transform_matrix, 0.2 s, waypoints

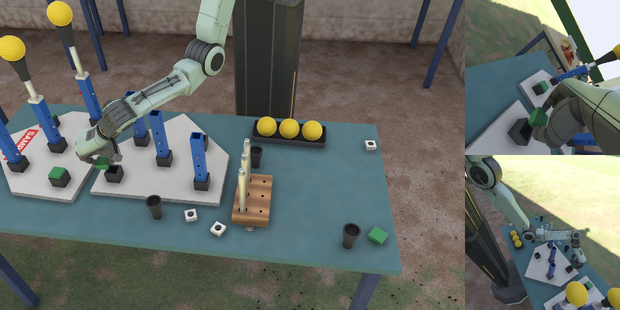R 603 -208 124, -29 -15 -94, 50 -86 -1, 20, tips 19 30 148, 20 84 149, 8 54 76, -14 52 67. Base. Camera 1123 605 991, -60 -38 -71, -50 86 -3
matrix: 0.814 0.504 -0.290 0.603 0.480 -0.864 -0.153 -0.208 -0.328 -0.015 -0.945 0.124; gripper: 0.020; thumb: 0.019 0.030 0.148; index: 0.020 0.084 0.149; middle: 0.008 0.054 0.076; ring: -0.014 0.052 0.067
base: 0.000 0.000 0.000

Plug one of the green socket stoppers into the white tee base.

matrix: 0.886 0.331 -0.324 0.581 0.309 -0.943 -0.120 -0.205 -0.346 0.007 -0.938 0.098; gripper: 0.004; thumb: 0.024 0.076 0.129; index: 0.028 0.039 0.129; middle: 0.008 0.053 0.077
base: 0.000 0.000 -0.001
